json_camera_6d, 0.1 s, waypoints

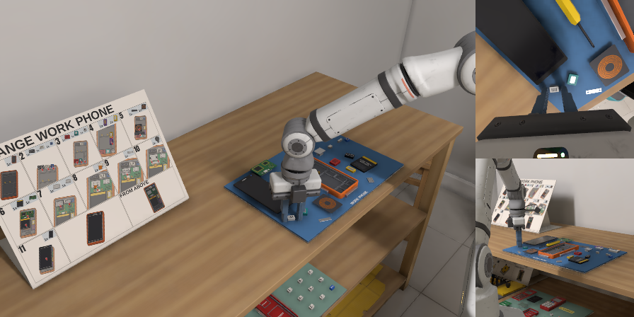R 132 138 1108, 0 82 58, 99 -8 11, 26. Camera 775, 0 -82 -58
{"arm": {"position": [0.132, 0.138, 1.108], "rotation": [-0.139, -0.569, 0.810, 0.990, -0.082, 0.113], "gripper": 0.026}}

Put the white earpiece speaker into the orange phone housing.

{"arm": {"position": [0.132, 0.138, 1.108], "rotation": [-0.140, -0.569, 0.810, 0.990, -0.082, 0.113], "gripper": 0.016}}
